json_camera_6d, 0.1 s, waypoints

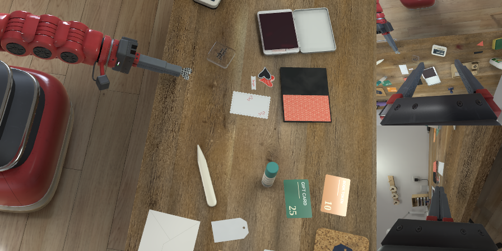R -29 -123 1409, 95 24 19, -27 36 89, 0. L 28 -467 1294, -1 41 91, 15 -90 41, 80. Camera 2037, 0 -41 -91
{"right": {"position": [-0.029, -0.123, 1.409], "rotation": [-0.150, 0.899, -0.411, -0.270, 0.362, 0.892], "gripper": 0.000}, "left": {"position": [0.028, -0.467, 1.294], "rotation": [-0.988, -0.142, 0.058, 0.153, -0.900, 0.408], "gripper": 0.080}}

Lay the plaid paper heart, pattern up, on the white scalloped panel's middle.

{"right": {"position": [0.019, -0.108, 1.393], "rotation": [-0.159, 0.900, -0.407, -0.462, 0.297, 0.836], "gripper": 0.000}, "left": {"position": [0.027, -0.467, 1.294], "rotation": [-0.988, -0.142, 0.056, 0.152, -0.900, 0.408], "gripper": 0.080}}
